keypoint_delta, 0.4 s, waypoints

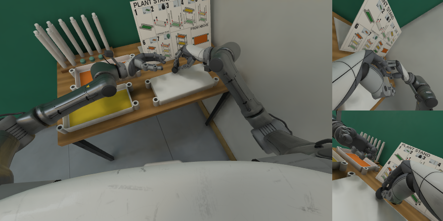R 60 498 522, -45 88 12, -63 -41 66, 6, tips 16 38 134, 26 60 136, 6 59 134, -11 45 61. L -21 417 448, 99 0 -16, -16 -26 -95, 45, tips 14 -20 134, 25 -81 135, 6 -81 135, -11 -44 71. Base. Head -6 61. Camera 590, 0 88 48, 100 0 0

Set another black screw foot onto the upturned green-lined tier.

R559521453438459523454457517t501518494i497489496m500494497r500501500 L500500500499499496500501504t500500500i500501500m500501500r500500500 B500500500
